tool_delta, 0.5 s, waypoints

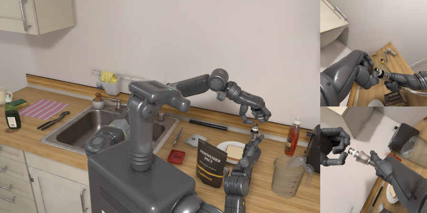R 351 622 970, -19 -26 95, 98 -6 18, 0, tips 64 97 78, 23 43 57, 5 43 52, -12 41 46, -28 38 49. L 375 524 922, 32 94 -9, -89 34 30, 9, tips 17 -30 106, 18 -64 107, 6 -43 74, -10 -40 66, -21 -39 60. Base. Camera 865, 1 45 90, 100 -2 0

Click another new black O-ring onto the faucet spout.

R500500500500499500500t501499501i500502499m500503501r500502500l500502499 L500496501500500500501t500500500i500500500m499500499r500500500l500500500 B500500500
